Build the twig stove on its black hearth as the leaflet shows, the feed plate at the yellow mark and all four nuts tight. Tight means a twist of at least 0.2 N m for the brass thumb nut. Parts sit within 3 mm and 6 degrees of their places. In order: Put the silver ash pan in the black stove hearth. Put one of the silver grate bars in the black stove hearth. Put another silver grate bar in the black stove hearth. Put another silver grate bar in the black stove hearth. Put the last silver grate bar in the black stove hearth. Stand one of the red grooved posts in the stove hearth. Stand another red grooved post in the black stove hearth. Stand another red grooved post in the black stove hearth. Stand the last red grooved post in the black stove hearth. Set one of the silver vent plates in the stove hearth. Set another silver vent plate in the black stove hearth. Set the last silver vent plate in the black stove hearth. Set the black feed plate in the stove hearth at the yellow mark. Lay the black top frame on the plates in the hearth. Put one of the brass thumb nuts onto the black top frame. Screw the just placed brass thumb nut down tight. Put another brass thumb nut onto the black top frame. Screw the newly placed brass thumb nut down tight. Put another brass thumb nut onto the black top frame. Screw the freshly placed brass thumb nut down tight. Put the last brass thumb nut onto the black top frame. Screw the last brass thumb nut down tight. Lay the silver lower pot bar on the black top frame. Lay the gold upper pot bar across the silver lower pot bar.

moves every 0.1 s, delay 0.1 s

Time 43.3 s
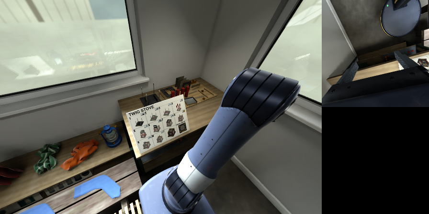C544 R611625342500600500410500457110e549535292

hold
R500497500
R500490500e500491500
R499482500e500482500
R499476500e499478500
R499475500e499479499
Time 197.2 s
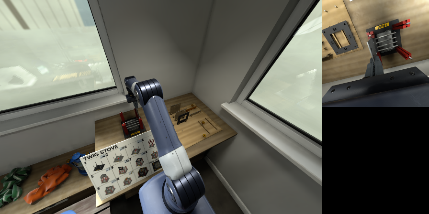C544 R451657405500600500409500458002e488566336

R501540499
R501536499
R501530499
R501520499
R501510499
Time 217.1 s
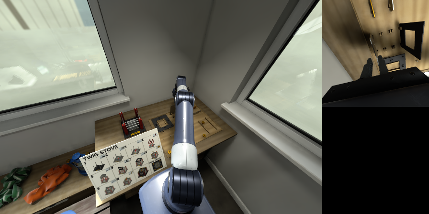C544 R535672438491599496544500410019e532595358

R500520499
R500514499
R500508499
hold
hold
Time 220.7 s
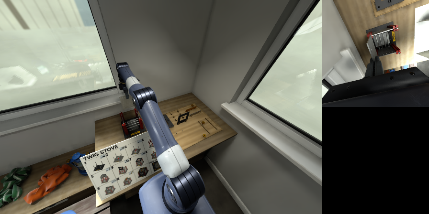C544 R432637412492600495542499409002e480581342

R495519501
R501509501
hold
hold
hold
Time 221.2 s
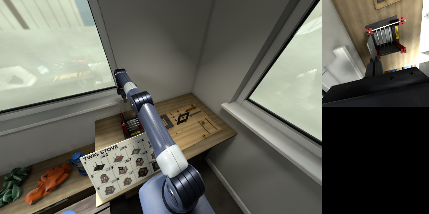C544 R429644412491600495542500409002e479584343

hold
hold
R502498499
R503498499
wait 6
R501502500
R501504500
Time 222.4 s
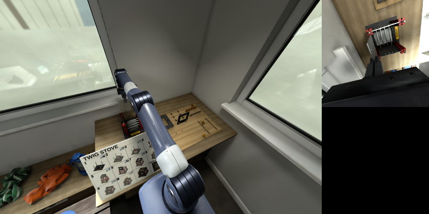C544 R429644412491600495542500409002e479583343

R501505500
R501504499
R501502499
hold
hold
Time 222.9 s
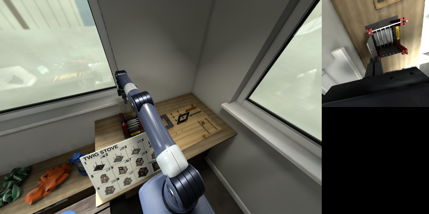C544 R429647413491600495542500409002e479584343

R502506499
R502516499
R501527499
R501536499
R501540499
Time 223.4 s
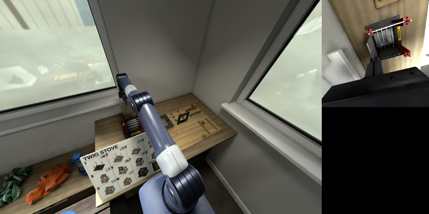C544 R429657413491600496542500409002e478586344

R501539499
R501535499
R502530499
R501520500
R501511500
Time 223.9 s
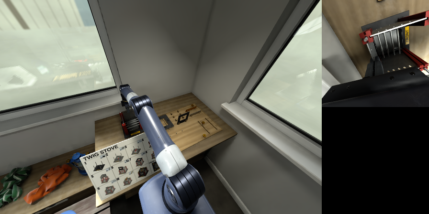C544 R429677412491600495542499409002e477594346

R501503499
hold
hold
R501502499500500500511
hold
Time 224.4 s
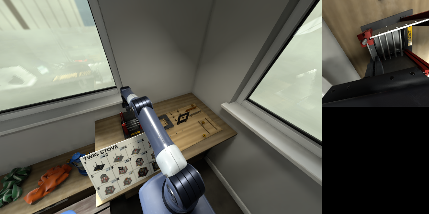C544 R429678413491600496542500409003e477594346

hold
hold
hold
hold
R501490499
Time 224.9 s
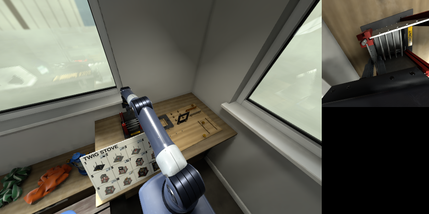C544 R429679413491600496542500409013e477594346

R502480499
R503466499
R508457499
R523460499
R539472498500500499506
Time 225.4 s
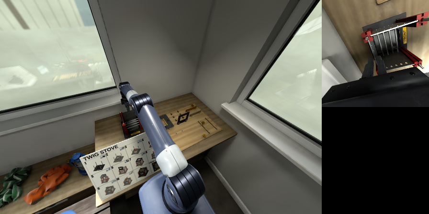C544 R431666412491600496542500409013e479587344

R548486497
R552498497500500499500
R554504497500500498500
R556504497501500498500
R555503497
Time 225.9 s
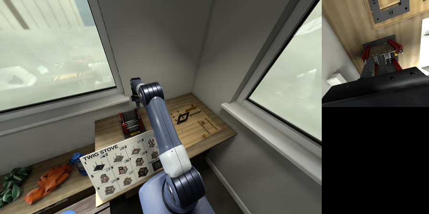C544 R458660411493600496542500409019e495567340

R556504497500500499500
R555504497500499498500
R555504497501499498500
R554504497
R554504498500500498500
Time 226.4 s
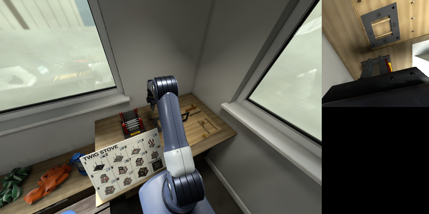C544 R488662410495600498543500410019e509561339

R555504497500500498500
R554503497501500498500
R555503497
R555504497
R555504497501500499500
